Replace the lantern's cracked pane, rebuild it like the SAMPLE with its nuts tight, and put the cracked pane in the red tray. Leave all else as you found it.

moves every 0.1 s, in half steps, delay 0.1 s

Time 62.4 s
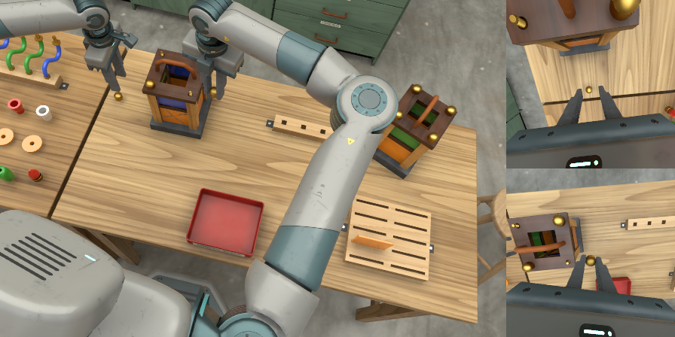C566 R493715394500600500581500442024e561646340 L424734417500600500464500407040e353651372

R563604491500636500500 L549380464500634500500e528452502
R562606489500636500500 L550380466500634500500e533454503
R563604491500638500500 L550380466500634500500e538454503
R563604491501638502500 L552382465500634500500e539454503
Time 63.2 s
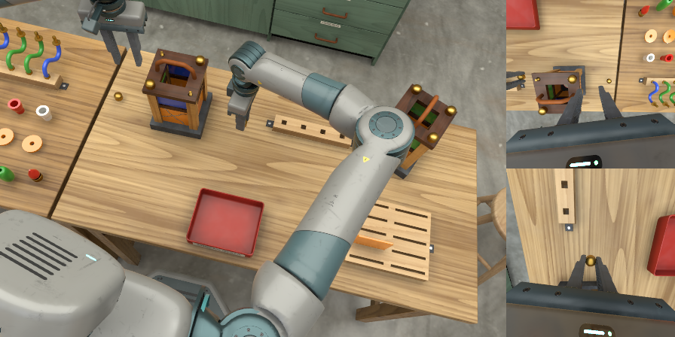C566 R511746392500600500458500409024e572660335 L439701407500600500401500515040e361638372

R527570495500562500500 L558508460500584500500e547514517
R518564495500540500500 L538520474500552500500
R510558497502524499500
R505540497502514499500
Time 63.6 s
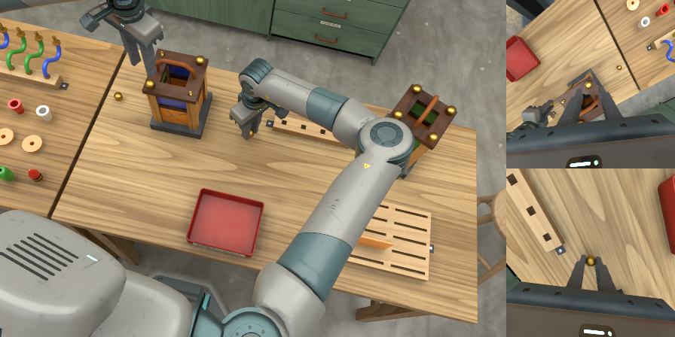C566 R516759391500600499426499433024e574666334 L449699401500600500422500562040e368638374

hold
hold
R499500498
hold
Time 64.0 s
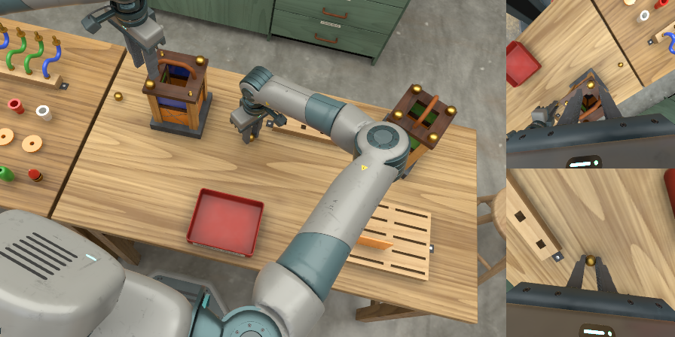C566 R517764391500600500422500437024e574669334 L450700400500600500425500566040e369638375

hold
hold
hold
L496498497
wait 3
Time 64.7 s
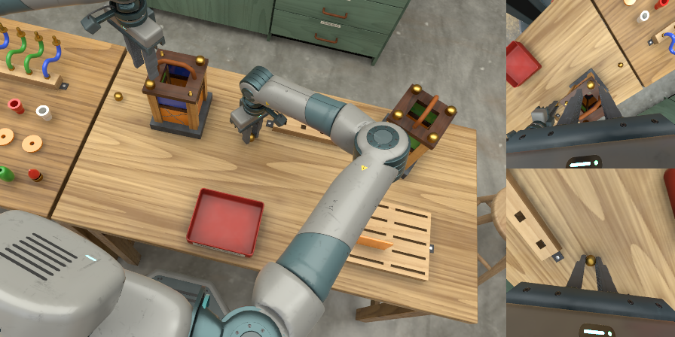C566 R517764391500600500422500437024e574669334 L450700400500600500425500566040e369638375

hold
R499500498500500500516 L499530498
L499562498
R499500498 L497586499
R499494498 L498584501e498546510
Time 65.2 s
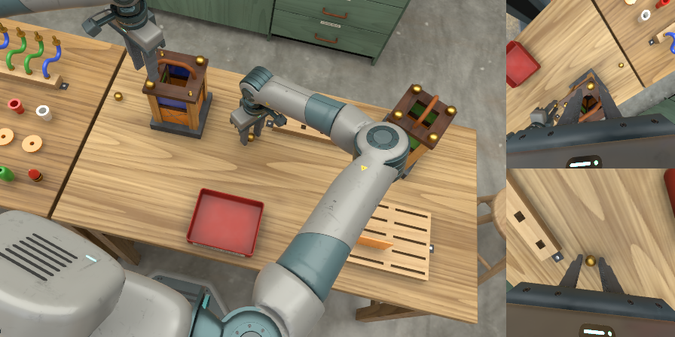C566 R517764391500600500422500437040e574669334 L450706400500600500424500566040e368643376

R499472498 L499560498e501530506
R501446497 L498532496500492500460
R501432497 L500512496500454500500
R499434498e500464500 L499502498500410500500
